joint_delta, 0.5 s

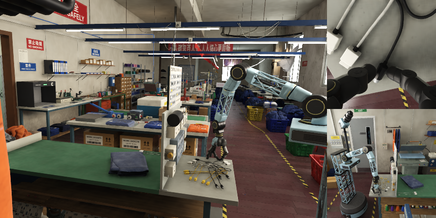R joints 4 63 -12 100 20 24 -24, 659 -158 29, -9 -4 -99, 99 -8 -9, 14, tips 0 -20 176, 30 96 176, 0 18 177, -30 95 175. Torso joints 712. Base. Camera 139 1655 702, 50 -85 -15, -86 -51 3

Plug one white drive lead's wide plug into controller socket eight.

R498495497502498505502505t500497500i500503499m500503500r500501500
